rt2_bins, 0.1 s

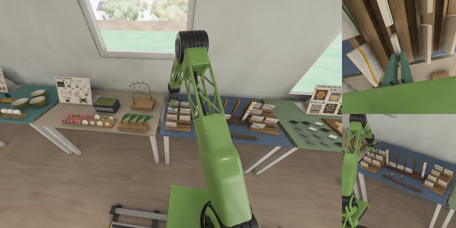R 859 274 840, 0 0 -100, -100 0 0, 10. Base. Camera 21 204 1588, 71 8 -70, 11 -99 0

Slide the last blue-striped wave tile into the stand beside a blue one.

0 128 128 133 128 128 128 238 128 128 128
